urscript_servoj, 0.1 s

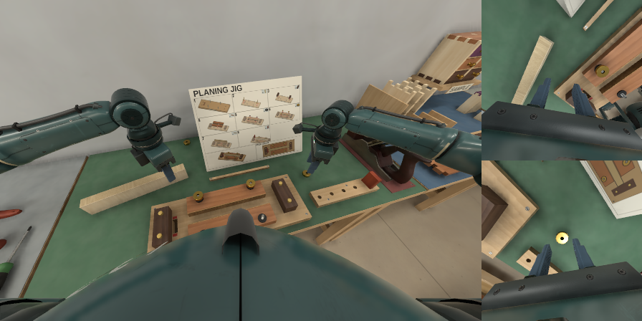R joints 75 51 -85 96 80 -83 -30, 478 -254 63, 1 1 -100, 97 -25 0, 42. L joints 75 55 -76 119 82 -96 18, 393 219 132, 1 2 -100, -70 -71 -2, 42. Torso joints 435. Base. Head 0 49. Camera 107 0 510, 66 0 -75, 0 -100 0
servoj([1.3065, 0.8828, -1.4903, 1.6814, 1.3930, -1.4554, -0.5188]) # right
rq_move(158) # right
servoj([1.3110, 0.9627, -1.3345, 2.0827, 1.4386, -1.6717, 0.3194]) # left
rq_move(158) # left
set_torso([0.435])
set_base([0.000, 0.000, 0.0000])
set_head([-0.0007, 0.8507])

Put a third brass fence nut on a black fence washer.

servoj([1.3049, 0.8823, -1.4914, 1.6814, 1.3899, -1.4536, -0.5170]) # right
